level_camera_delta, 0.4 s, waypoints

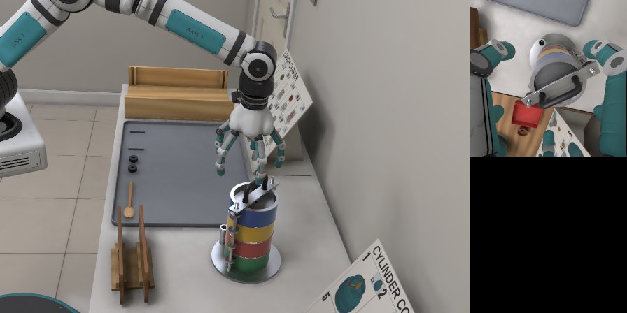R 94 710 1114, -1 100 1, 84 1 -54, 133, tips 0 -73 147, 71 -23 147, 44 60 147, -44 61 147, -70 -23 147. Base. Camera 997, 5 53 85, 100 -9 0

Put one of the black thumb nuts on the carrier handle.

R423507565500475500472t500509500i483505500m489485500r511486500l517506500 B500500500
